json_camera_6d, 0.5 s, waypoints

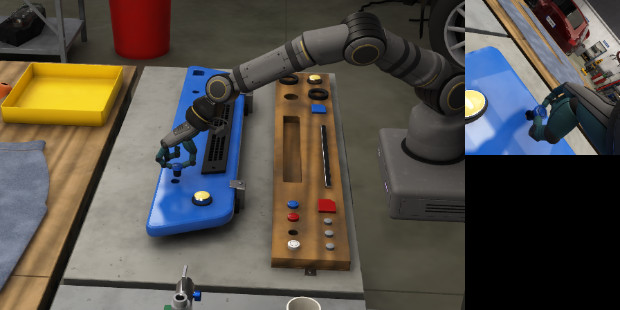R -125 30 1746, -1 86 50, -99 5 -10, 11, tips 15 22 91, 15 55 91, 5 38 53. Base. Camera 969, 2 -86 -50
{"arm": {"position": [-0.125, 0.030, 1.746], "rotation": [0.115, 0.501, -0.858, -0.993, 0.051, -0.103], "gripper": 0.011, "thumb": [0.015, 0.022, 0.091], "index": [0.015, 0.055, 0.091], "middle": [0.005, 0.038, 0.053]}, "base": [0.000, 0.000, 0.000]}

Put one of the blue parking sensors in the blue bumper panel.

{"arm": {"position": [-0.130, 0.035, 1.750], "rotation": [0.114, 0.501, -0.858, -0.993, 0.044, -0.106], "gripper": 0.000, "thumb": [0.015, 0.025, 0.089], "index": [0.016, 0.050, 0.089], "middle": [0.005, 0.038, 0.053]}, "base": [0.000, 0.000, 0.000]}
